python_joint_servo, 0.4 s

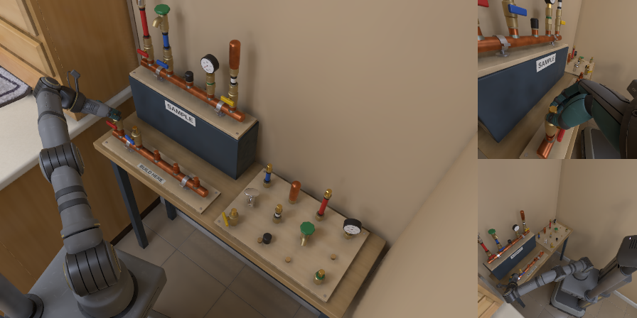R joints -47 64 -1 37 132 -95 -19, 554 284 149, 61 -10 -79, -15 -99 1, 10, tips 12 27 104, 17 50 105, 3 49 104. Torso joints 567. Base. Camera -172 -410 1105, 58 21 -78, 38 -92 4
arm.servo_j([-0.819, 1.126, -0.020, 0.649, 2.305, -1.653, -0.331])
arm.gripper.move(0.010)
arm.move_thumb(0.012, 0.027, 0.104)
arm.move_index(0.017, 0.050, 0.105)
arm.move_middle(0.003, 0.049, 0.104)
torso.move(0.567)
base.move(0.000, 0.000, 0.000)

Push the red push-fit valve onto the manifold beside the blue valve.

arm.servo_j([-0.818, 1.134, -0.016, 0.671, 2.303, -1.635, -0.306])
arm.gripper.move(0.000)
arm.move_thumb(0.013, 0.039, 0.100)
arm.move_index(0.017, 0.041, 0.102)
arm.move_middle(0.004, 0.046, 0.103)
